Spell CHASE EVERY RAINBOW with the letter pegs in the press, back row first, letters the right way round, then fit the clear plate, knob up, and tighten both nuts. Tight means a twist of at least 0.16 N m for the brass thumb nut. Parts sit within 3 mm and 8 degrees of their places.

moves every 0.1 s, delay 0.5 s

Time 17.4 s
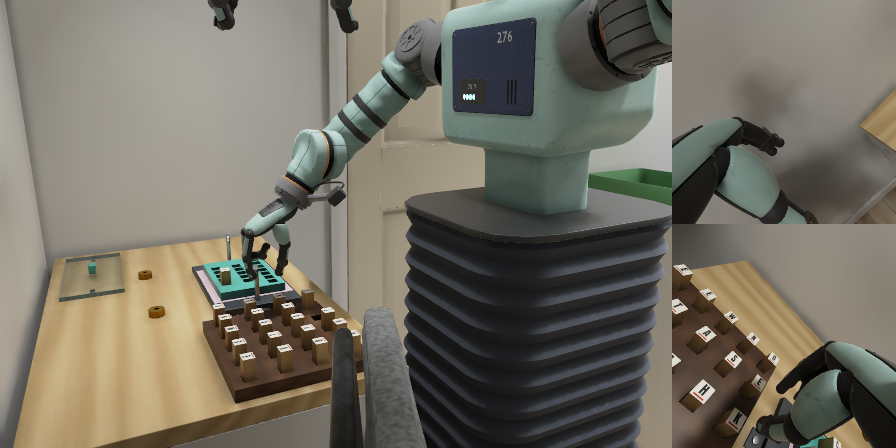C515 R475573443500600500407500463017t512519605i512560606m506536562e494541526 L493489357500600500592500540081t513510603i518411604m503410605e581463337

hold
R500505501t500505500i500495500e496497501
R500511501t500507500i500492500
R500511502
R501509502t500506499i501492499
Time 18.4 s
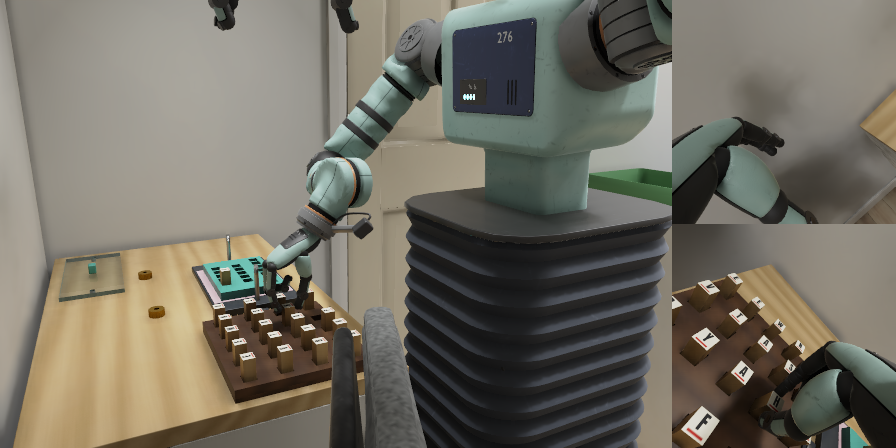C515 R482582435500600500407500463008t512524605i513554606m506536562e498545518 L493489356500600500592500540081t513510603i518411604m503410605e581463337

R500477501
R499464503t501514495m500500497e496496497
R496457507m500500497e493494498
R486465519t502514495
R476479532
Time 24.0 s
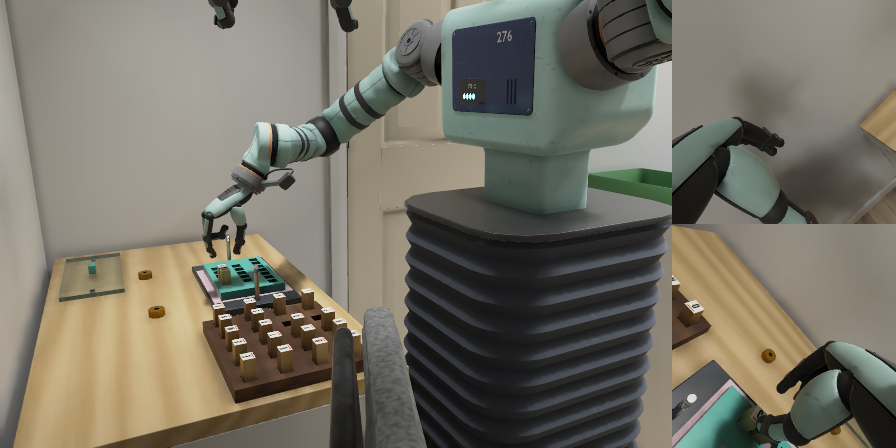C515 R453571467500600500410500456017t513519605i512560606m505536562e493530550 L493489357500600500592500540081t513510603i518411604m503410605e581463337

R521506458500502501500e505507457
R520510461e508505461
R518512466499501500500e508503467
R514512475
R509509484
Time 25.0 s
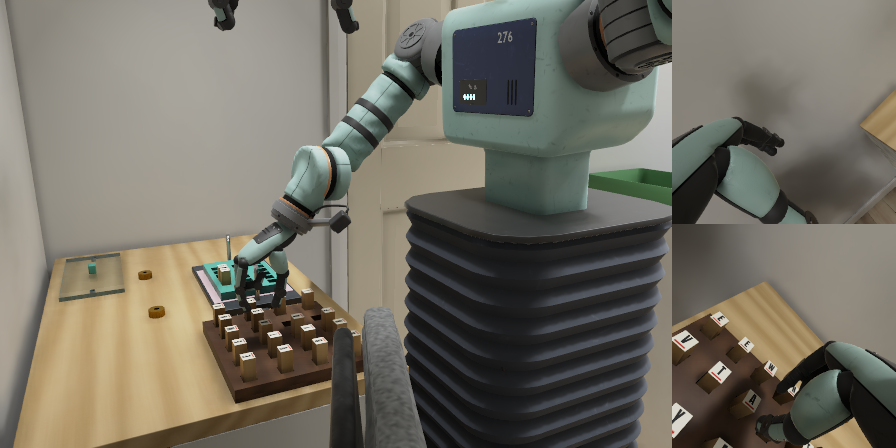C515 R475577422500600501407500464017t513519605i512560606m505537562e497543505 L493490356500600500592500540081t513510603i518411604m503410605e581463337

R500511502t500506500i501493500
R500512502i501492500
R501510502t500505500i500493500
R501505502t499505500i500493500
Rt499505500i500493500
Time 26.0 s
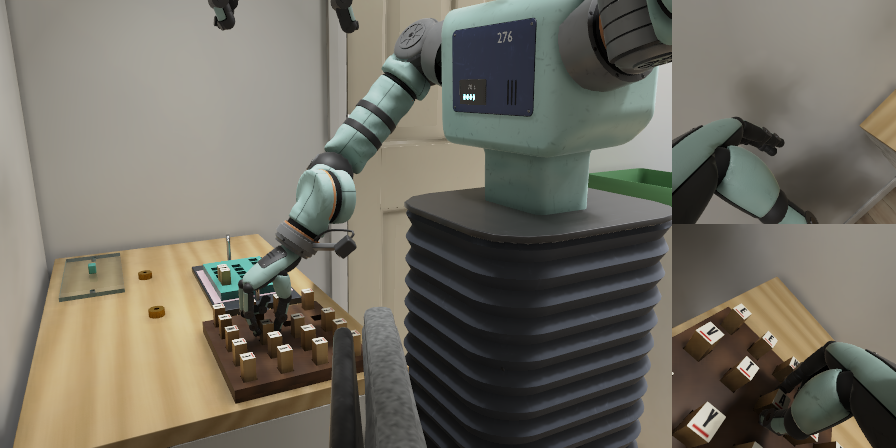C515 R476584420500600500407500463006t513525605i513552606m505537562e498544504 L493489356500600500592500540081t513510603i518411604m503410605e581463337

R497456509m500500497
R490466524
R482480539m500500497e490497532
R479491546e489495542
R477496549
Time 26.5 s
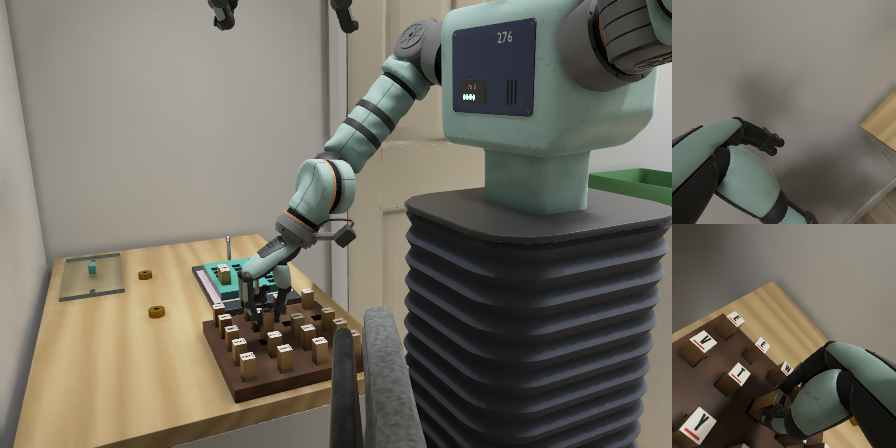C515 R476579420500600500407500463005t513526604i514549605m505537560e498543504 L493489356500600500592500540081t513510603i518411604m503410605e581463337

R477498549m500500498
R478499548
R478499548
R478499548m500501498
R478499548e503481544
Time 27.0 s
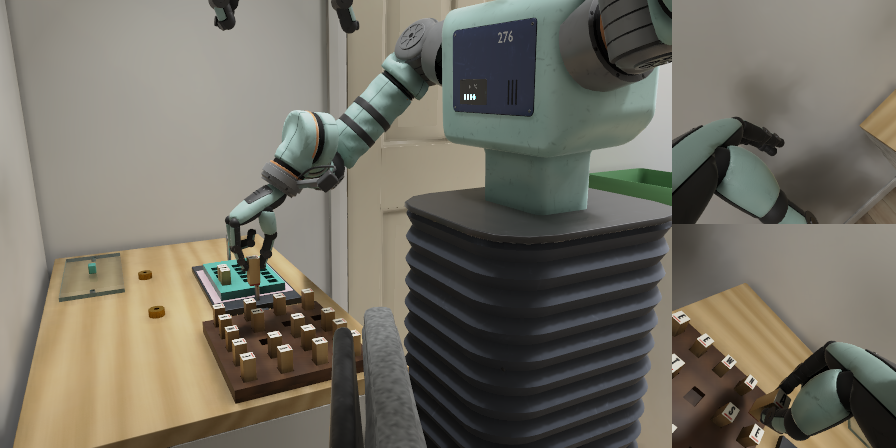C515 R469564435500600499407500463004t513527604i513550606m505537556e494541517 L493489356500600500592500540081t513510603i518411604m503410605e581463337

R478501547
R481511540
R486522530
R493524517
R499521505
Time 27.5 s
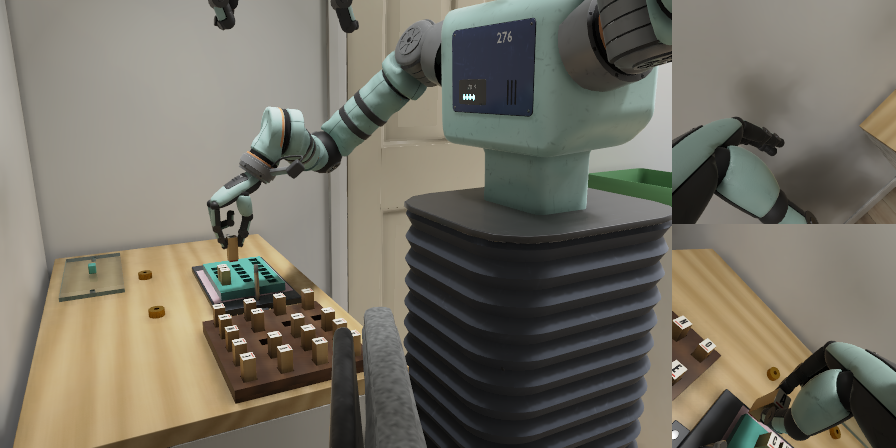C515 R456564462500600500407500463004t513527604i513550606m505537554e494536543 L493489357500600500592500540081t513510603i518411604m503410605e581463337

R501512500
hold
hold
R501498501
R501499501
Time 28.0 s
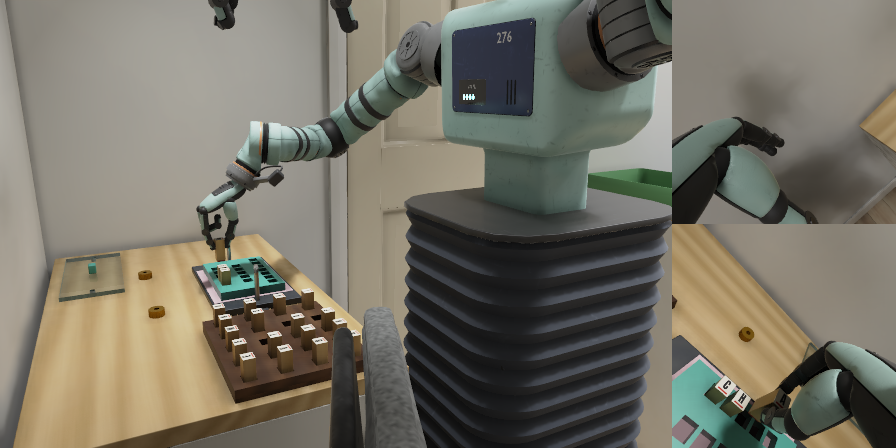C515 R447572481500600500407500463005t513527604i513550606m505538553e499531558 L493489357500600500592500540081t513510603i518411604m503410605e581463337

R500503501
R499507501
R500508501
R501508501
R501508500
R501508500
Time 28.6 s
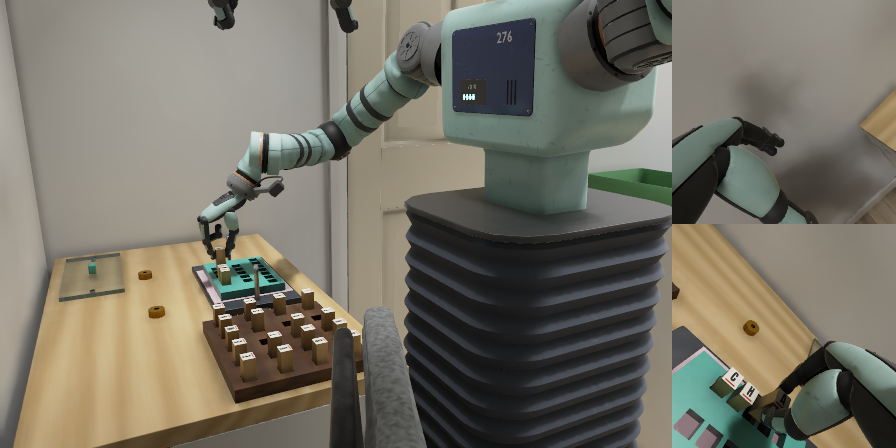C515 R447576481500600500407500463005t513527604i513550606m505538553e500532558 L493489357500600500592500540081t513510603i518411604m503410605e581463337

hold
R501500500
hold
hold
Rt501510497i502489496
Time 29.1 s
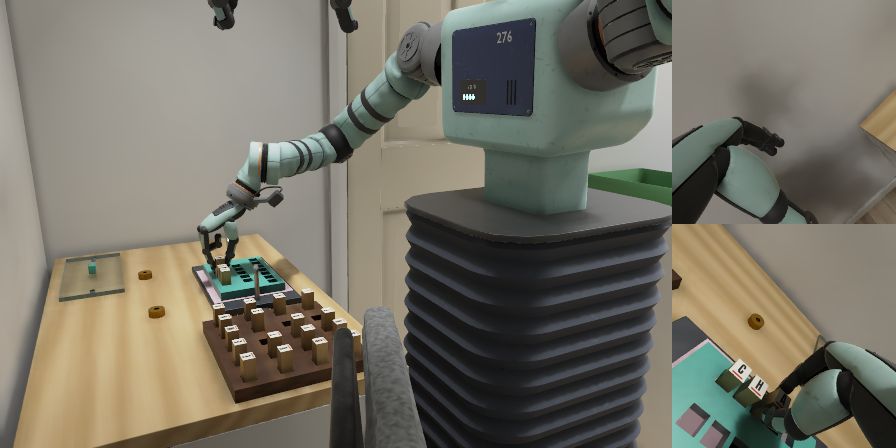C515 R446581481500600500407500463005t513527604i513550606m505538553e501534557 L493489357500600500592500540081t513510603i518411604m503410605e581463337

Rt500504499i500496499
Rt500499500i500501500
Rt500499500i500501500
Rt500498500i500502500
Rt500498500i500502500
Rt500494500i499507500m500500501
Rt500493500i500508499m500501503
Rt500496500i500506499m500499504
Rm500498507
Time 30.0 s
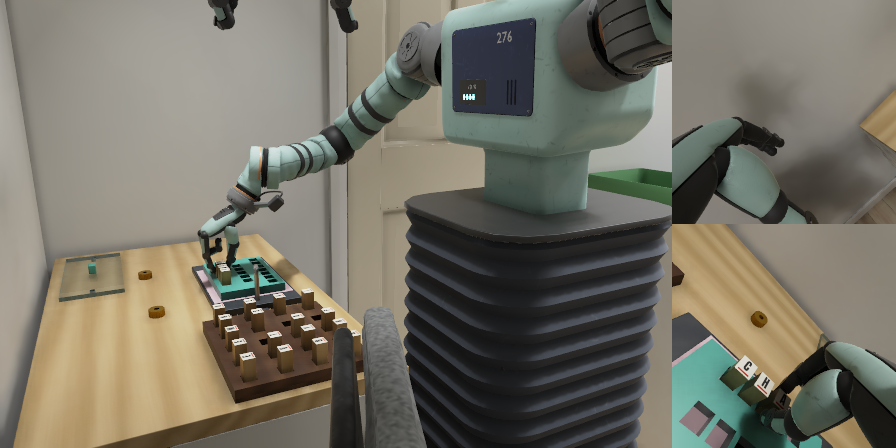C515 R446583481500600500407500463007t513525604i513552606m505538553e502535557 L493489357500600500592500540081t513510603i518411604m503410605e581463337

R501497501
R501487501m500500505
R502477498m500500503
R507473487
R513474475
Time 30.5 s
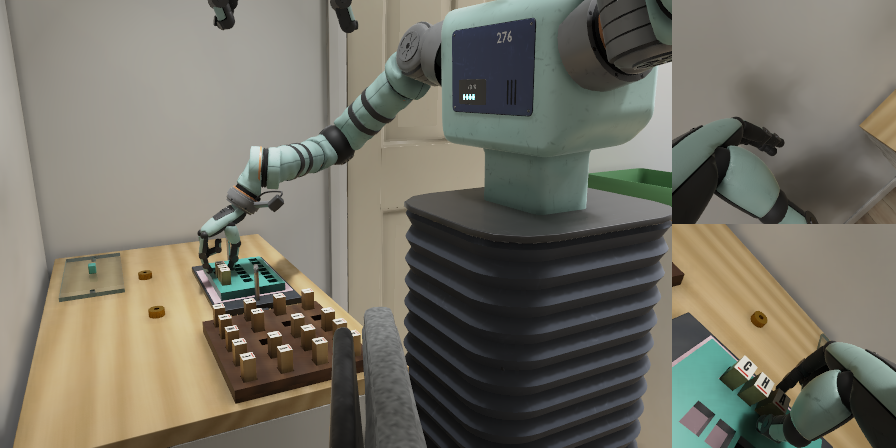C515 R446582481500600500407500463017t513519604i513559605m505538555e502535557 L493489357500600500592500540081t513510603i518411604m503410605e581463337

R519483463
R522493455
R524498453
R524499454e496513458
R524501454
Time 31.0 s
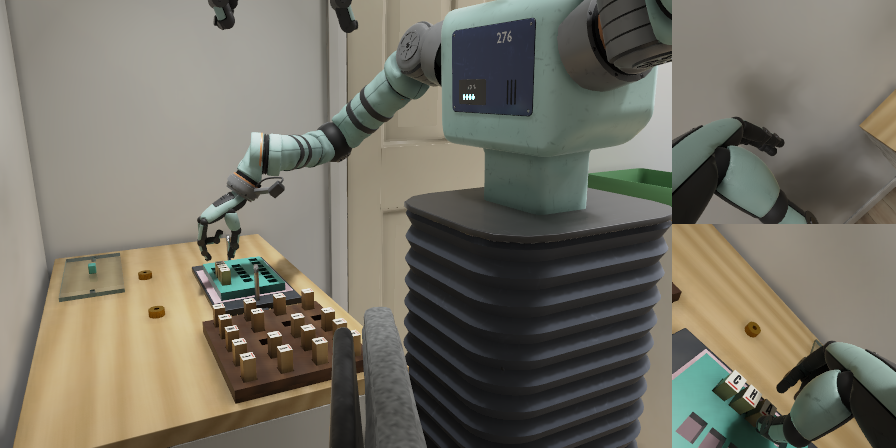C515 R448575479500600500407500463017t513519604i513560605m505536562e500533556 L493489357500600500592500540081t513510603i518411604m503410605e581463337

R524504455
R523509457
R520513461
R516513471e504503474
R511510482
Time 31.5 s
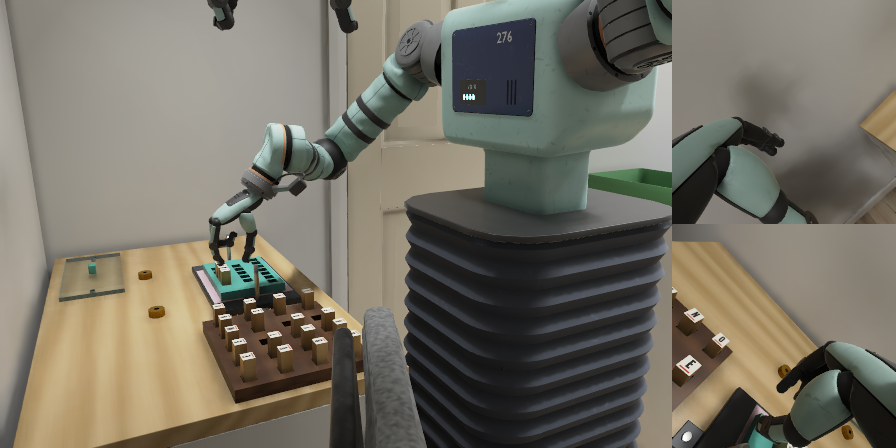C515 R459571455500600500407500463017t513519604i513560605m505536562e496541536 L493489357500600500592500540081t513510603i518411604m503410605e581463337

R505505492
hold
hold
hold
R501505501t500503500i500499500
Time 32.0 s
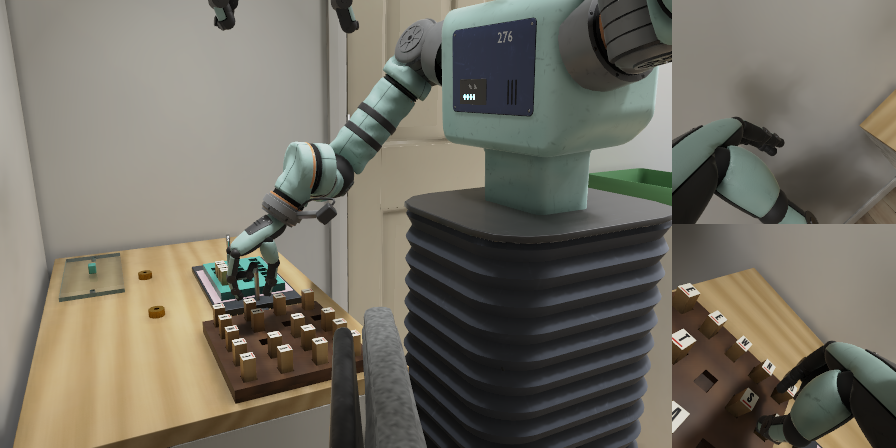C515 R470576432500600501407500463017t513519604i513560605m505536562e499546514 L493489356500600500592500540081t513510603i518411604m503410605e581463337

R500512502t500505500i500496500
R500512502
R501509502t500504500i500496500
R501505501t500504500i500496500
Ri500496500
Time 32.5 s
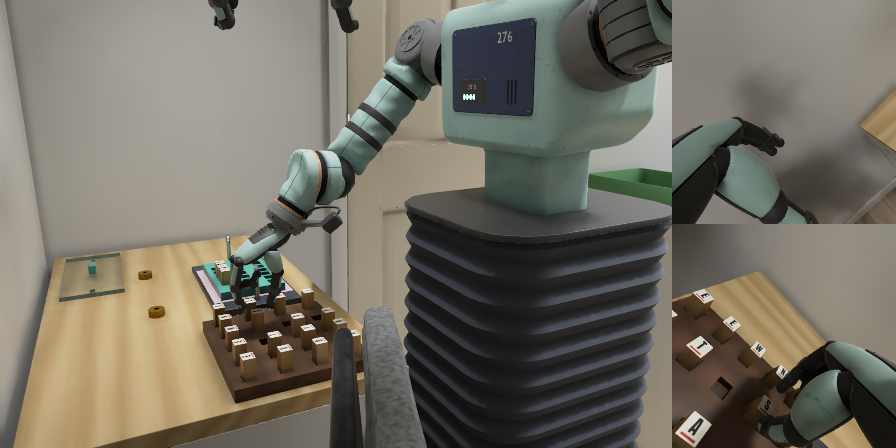C515 R472578430500600500407500463017t513519604i513560605m505536562e500546512 L493489357500600500592500540081t513510603i518411604m503410605e581463337

Rt500504500i500496500
R500496501t500504500i500496500
R500488501t500502500i500498500
R501477502t500504499i500496499
R500465503t501509497i502491497m500500498e495495497
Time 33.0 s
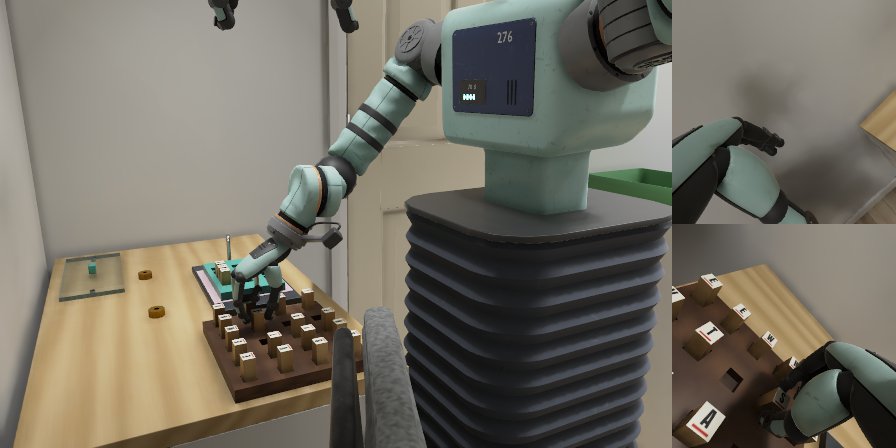C515 R472584430500600500407500463009t513524604i513556605m505536562e500547513 L493489357500600500592500540081t513510603i518411604m503410605e581463337

R498458507t501513495i502487495m500500497e493494498
R491465521
R484477535t501513496i502487496m500500497
R480488542m500500497
R479496546e494491542
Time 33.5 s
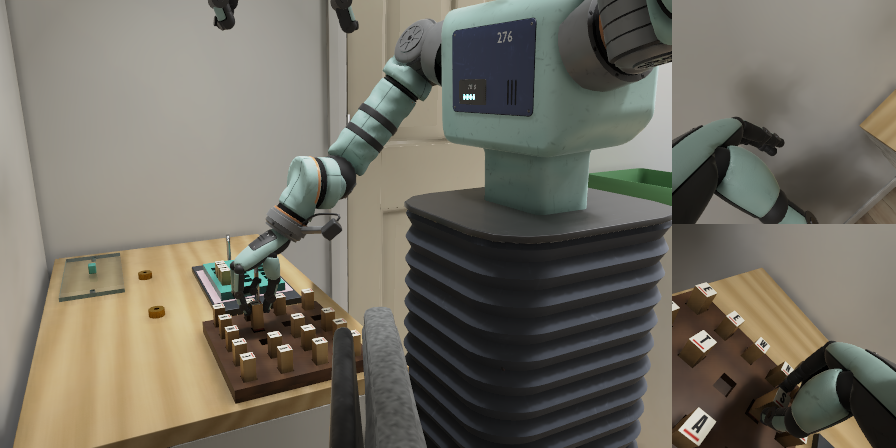C515 R471579430500600500407500463005t513527605i513553606m505536562e500547513 L493489356500600500592500540081t513510603i518411604m503410605e581463337

R479499547m500500497
R479499546
R479499545
R479499545m500500498
R478499546
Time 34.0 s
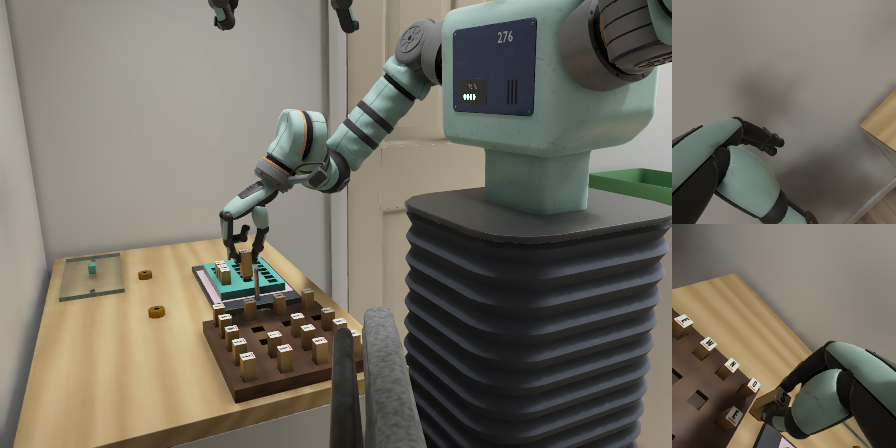C515 R465564443500600499407500463003t513528604i513551605m506537558e497544523 L493489356500600500592500540081t513510603i518411604m503410605e581463337

R479501545
R483513537m500501498
R488524527
R494524515
R499519504
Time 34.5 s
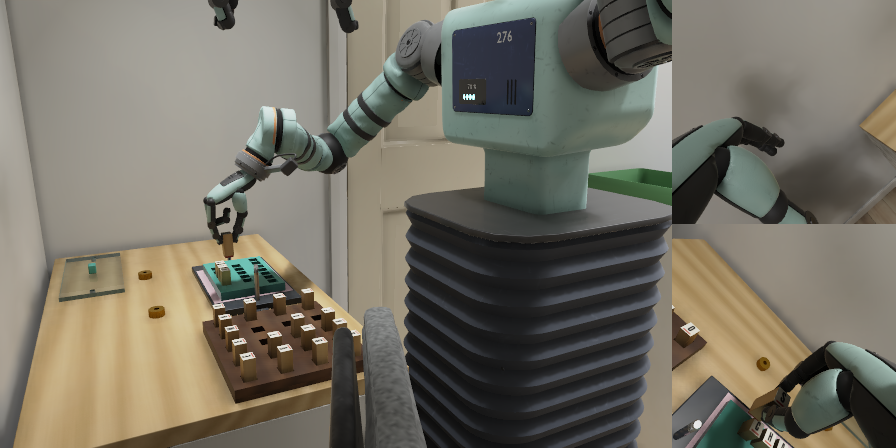C515 R453564469500600500407500463003t513528604i514552605m506537555e498537547 L493489357500600500592500540081t513510603i518411604m503410605e581463337

R501510500
hold
hold
hold
R503502501501500504500
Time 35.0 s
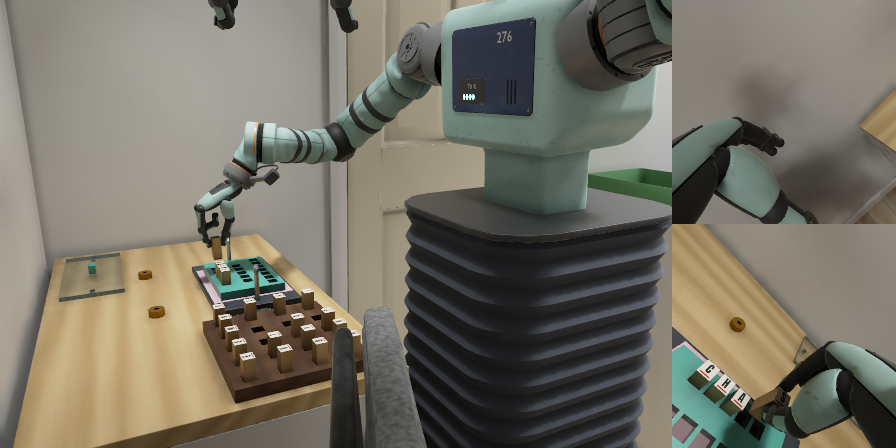C515 R444573486500600500407500463004t513528604i514552605m506538553e503534560 L493489357500600500592500540081t513510603i518411604m503410605e581463337

R505506501501500507500
R504507500
R502508500
R501509500500500501500
R501508500
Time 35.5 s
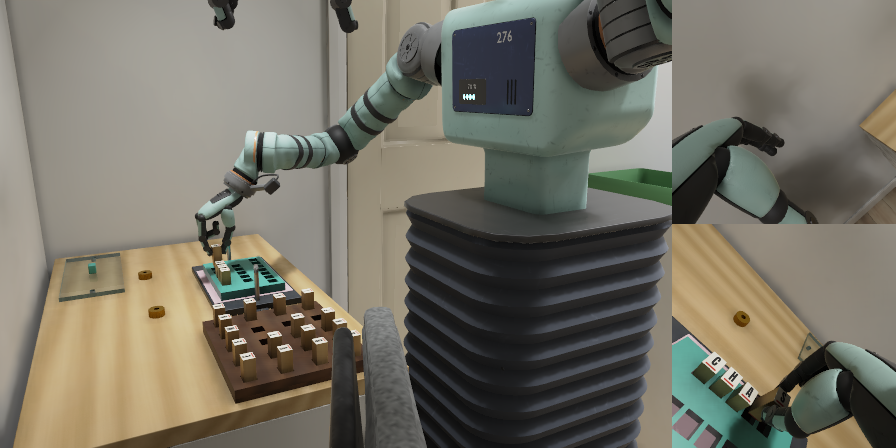C515 R444576486499600500407499463004t513528604i514552605m506538553e504535559 L493489357500600500592500540081t513510603i518411604m503410605e581463337

R501504501
hold
hold
R501499500t501509497i501490497
Rt500503499i500496499
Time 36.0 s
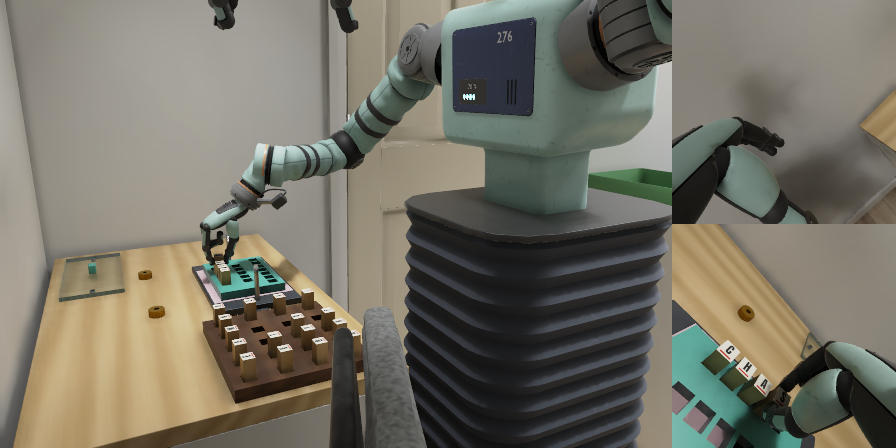C515 R445581486493600501407494463004t513528604i514552605m506538553e508538559 L493489357500600500592500540081t513510603i518411604m503410605e581463337

Rt500499500i500501500
Rt500499500i500501500
Rt500498500i500502500
Rt500498500i500502500
Rt500494500i500505500m500500502
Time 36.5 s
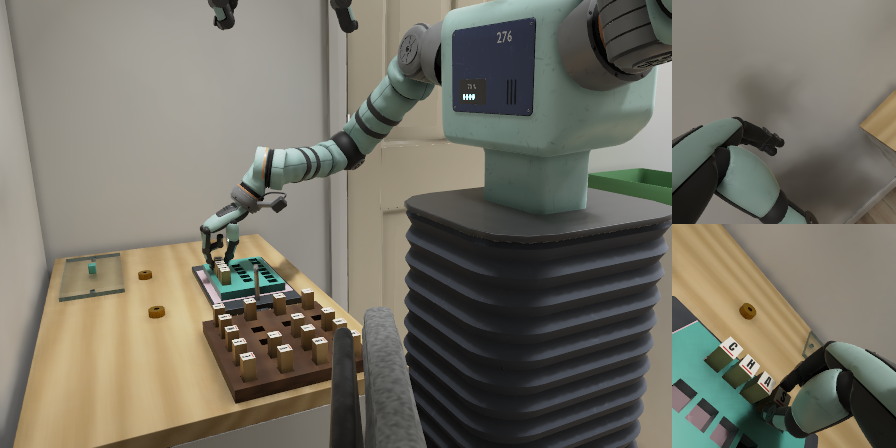C515 R445582486493600501407494463004t513528604i513552605m506538553e508538559 L493489357500600500592500540081t513510603i518411604m503410605e581463337

Rt500493500i500505500m500499505
Rm500498506
Rm500499506
Rm500500505
hold
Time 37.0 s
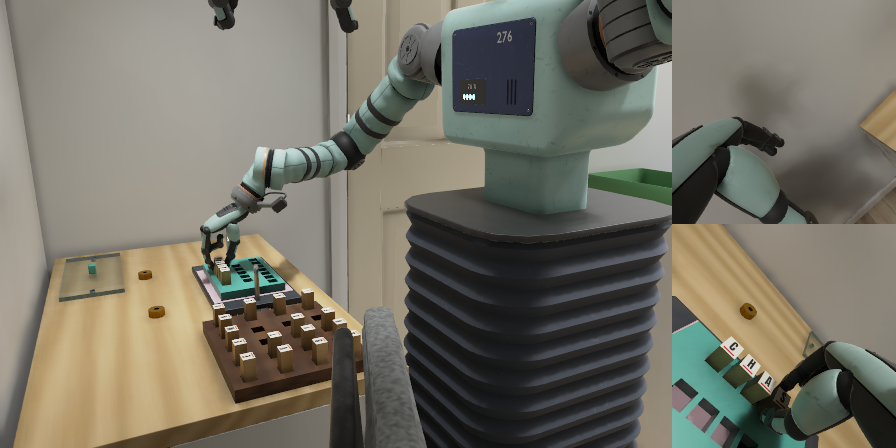C515 R445582486493600501407494463008t513526604i513555606m506538553e508538559 L493489357500600500592500540081t513510603i518411604m503410605e581463337

R501496501
R501487501m500500501
R502477498
R505473484500500499500
R510475469
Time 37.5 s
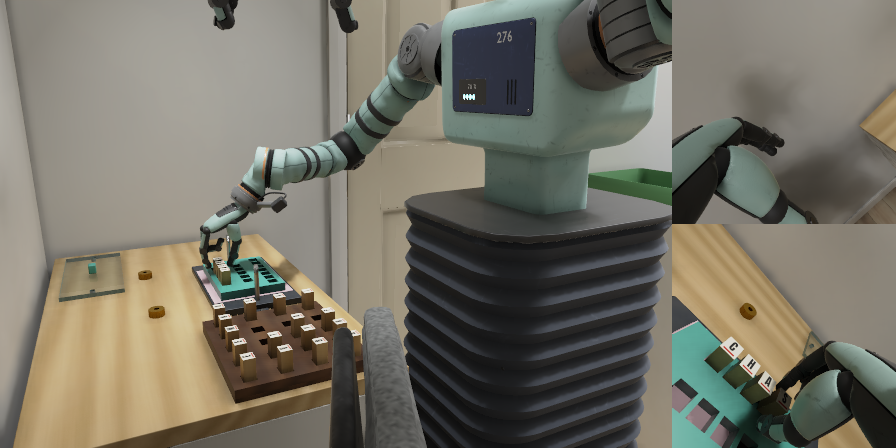C515 R445582486493600501407494463016t513519604i513560606m506536560e508538559 L493489357500600500592500540081t513510603i518411604m503410605e581463337

R513485458500500499500e485510467
R515494451
R516498448500500498500
R516499449
R517498449499499499500
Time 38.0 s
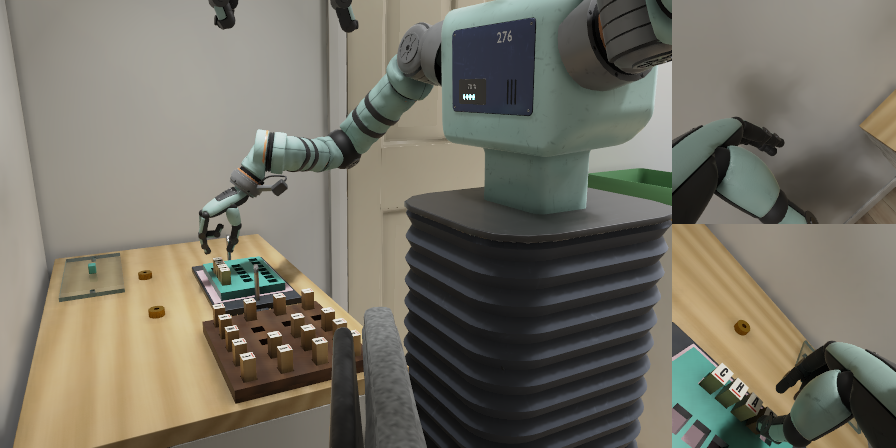C515 R447573481494600501407494463016t513519604i513560606m506536562e505537557 L493489357500600500592500540081t513510603i518411604m503410605e581463337

R517498449499499499500e496504453
R516498450500500499500e497501453
R516498450499500499500e500499452
R516500450499500499500e502497454
R516503451499500499500e497489457
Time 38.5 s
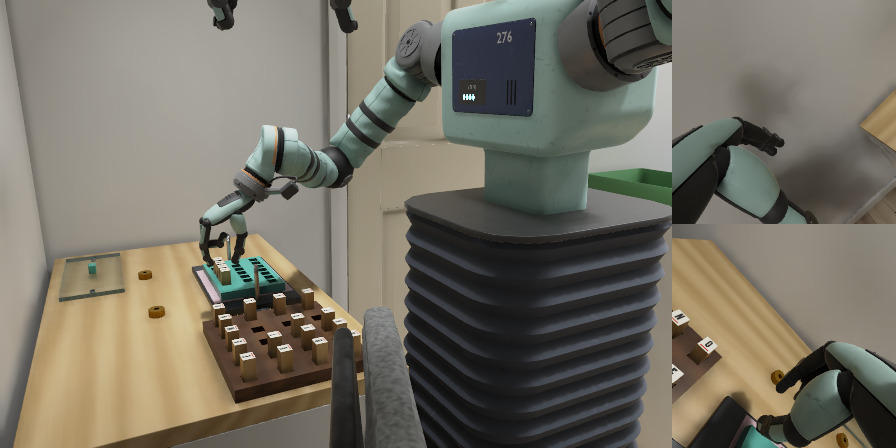C515 R455571453496600501407497463016t513519604i513560606m506536562e500544534 L493489357500600500592500540081t513510603i518411604m503410605e581463337

R515509453499500499500e494484462
R513513458e499486464
R510513469
R507510480
R503506491
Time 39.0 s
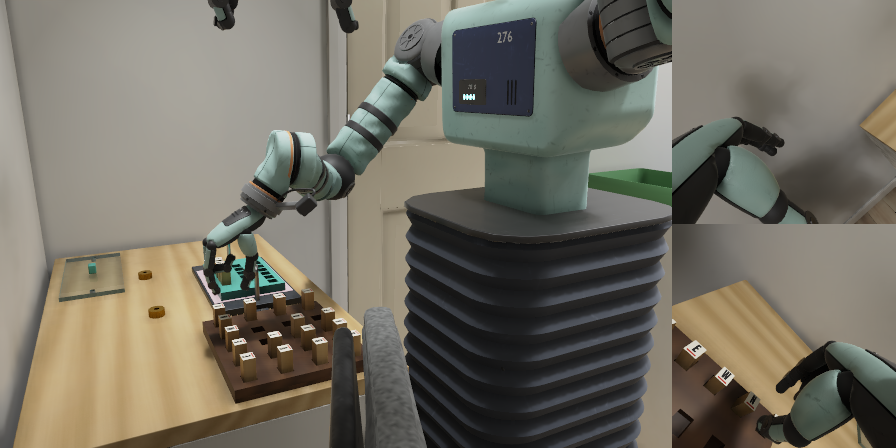C515 R464571424499600501407500463016t513519604i513560606m506536562e499545507 L493489356500600500592500540081t513510603i518411604m503410605e581463337

hold
hold
hold
R501505502t500503500i499496500
R501511502t500505500i499494500
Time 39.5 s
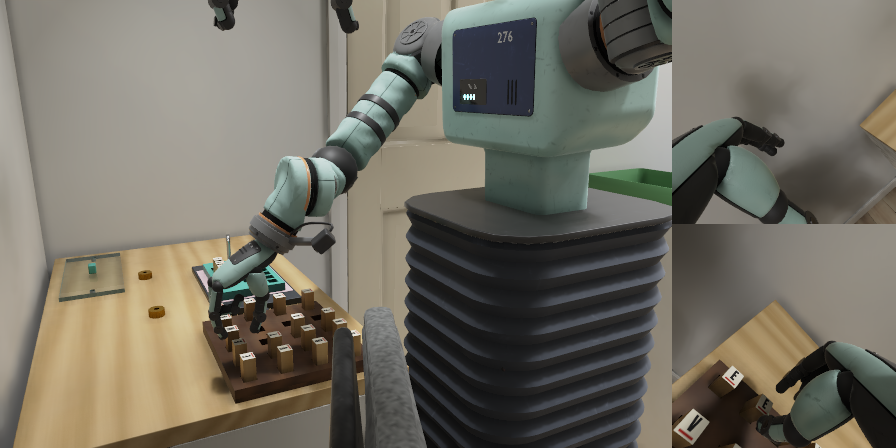C515 R469578406500600501407500463016t513519604i513560606m506536562e500539489 L493489356500600500592500540081t513510603i518411604m503410605e581463337

R500511502i500494500
R500509502t500504500i501493499
Rt500504500i501493500
R501500501i501494500
Rt500499500i500499500
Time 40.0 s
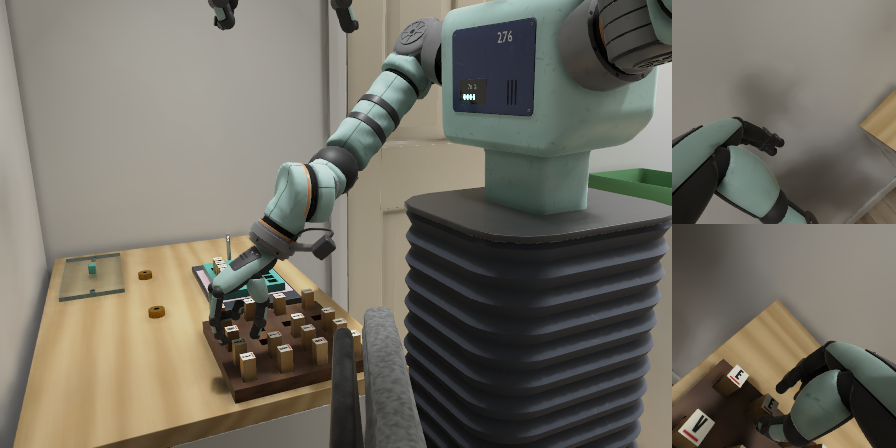C515 R469580406500600500407500463014t513520604i513558606m506536562e500539489 L493489357500600500592500540081t513510603i518411604m503410605e581463337

R501497501t501504499i501495498
R501488501t501510497i501490496m500500498
R500476502t501514496i502487495m500500497
R499463504e493495500
R498457510t501514496i502487495m500500497e492495503
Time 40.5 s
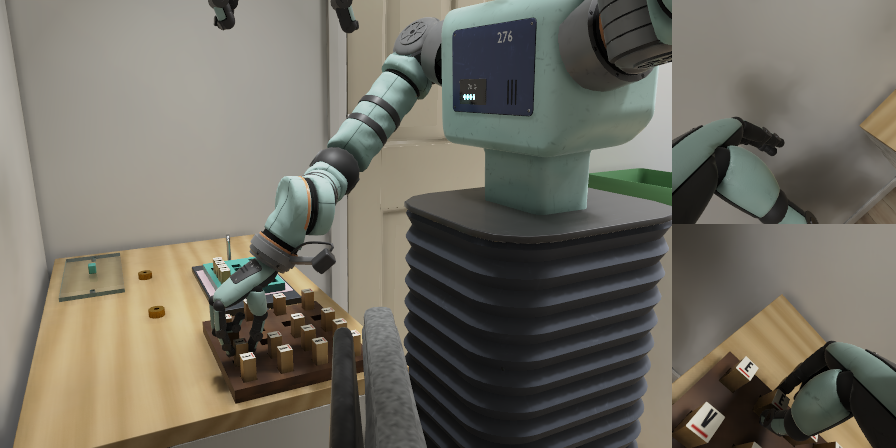C515 R469584406500600500407500463006t513525605i513551606m506536562e501540489 L493489357500600500592500540081t513510603i518411604m503410605e581463337

R493466525m500500497e487497517
R488479540e484499533
R485490548m500500497e491506540
R485496551
R485499551
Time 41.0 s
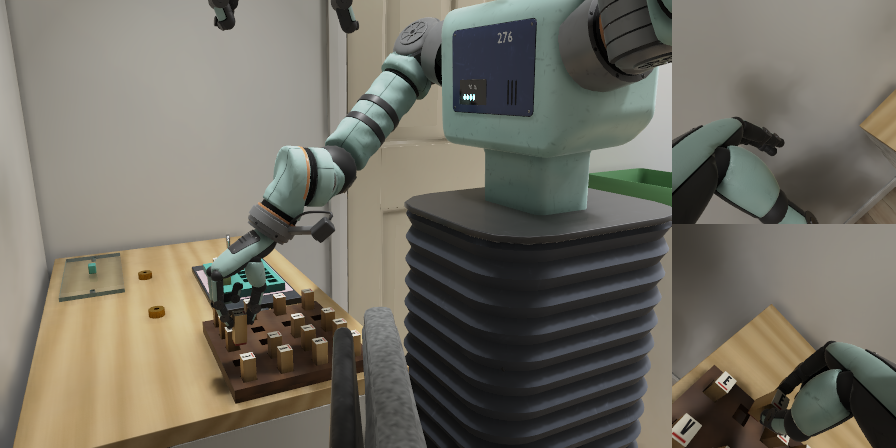C515 R469572407500600500407500463005t513526604i513549605m506536559e499539490 L493489356500600500592500540081t513510603i518411604m503410605e581463337

R484499551m500500498
R485499551
R485500551e498494547
R484500551m500501499
R484499550
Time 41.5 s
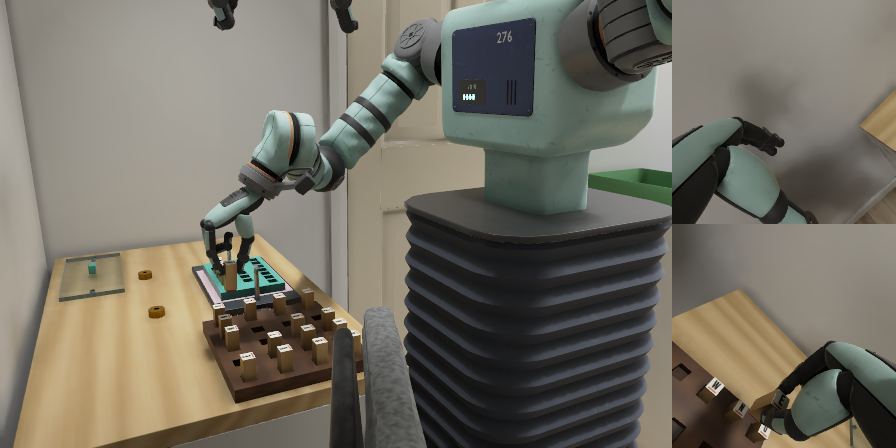C515 R462564430500600499407499463004t513526604i513549605m506537555e495541508 L493489357500600500592500540081t513510603i518411604m503410605e581463337

R485498550
R485498550
R485499550
R486502548
R488512541
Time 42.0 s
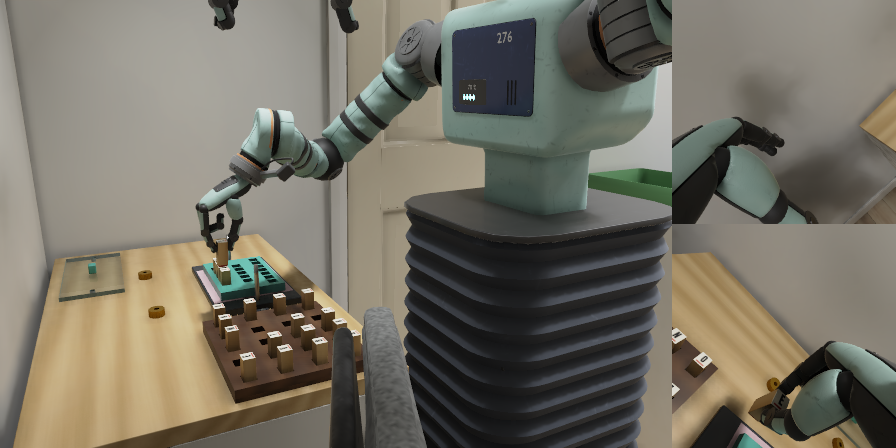C515 R453564458500600499407499463005t513526604i513549605m506537553e495540534 L493489357500600500592500540081t513510603i518411604m503410605e581463337

R491522532
R495524517
R499520505
R501511500
hold
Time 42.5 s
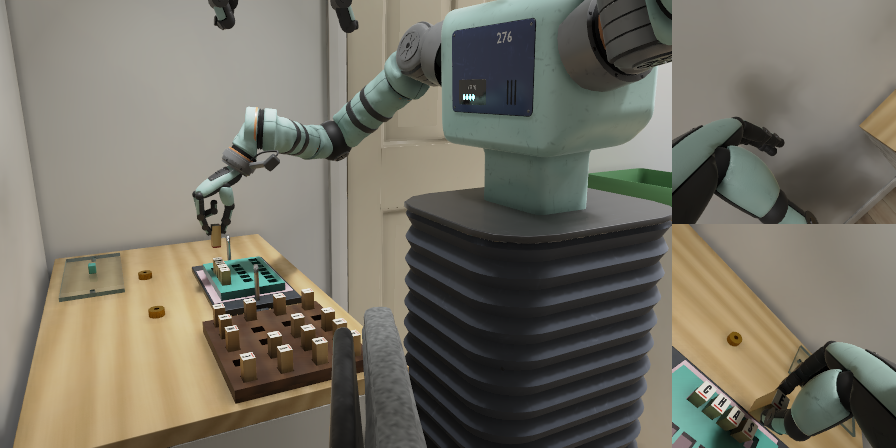C515 R444566485500600500407500463005t513526604i513549605m506538553e500532557 L493489357500600500592500540081t513510603i518411604m503410605e581463337

hold
hold
hold
hold
hold
